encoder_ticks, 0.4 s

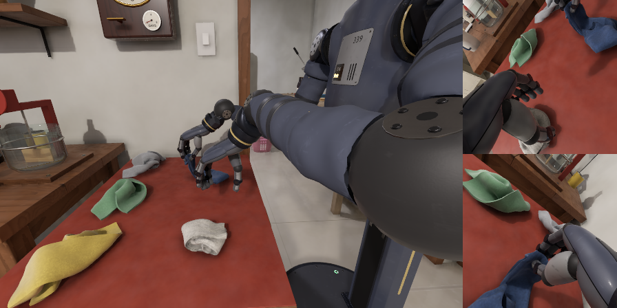R joints 14 15 -18 109 0 -75 26, 564 -185 876, 17 -1 -99, 98 -6 17, 0, tips 16 43 121, 21 59 125, 4 58 124, -12 55 121, -27 57 110. L joints 58 42 -83 126 30 -73 62, 437 71 903, 0 1 -100, -91 42 0, 60, tips 15 -9 124, 21 -84 125, 4 -84 125, -12 -85 122, -28 -87 109. Torso joints 734. Base. Camera 417 548 1161, -1 -94 -35, -100 2 -3
2205,2218,1841,3292,2045,1199,2340,0,16,43,121,21,59,125,4,58,124,-12,55,121,-27,57,110,2704,2529,1102,3487,2385,1221,2752,60,15,-9,124,21,-84,125,4,-84,125,-12,-85,122,-28,-87,109,734,0,0,2048

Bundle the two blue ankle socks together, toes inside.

2191,2213,1840,3315,2018,1192,2356,0,16,48,120,21,54,123,4,57,123,-12,55,121,-27,57,110,2703,2529,1102,3487,2385,1221,2752,60,15,-10,124,21,-84,125,4,-84,125,-12,-84,122,-28,-87,109,734,0,0,2048
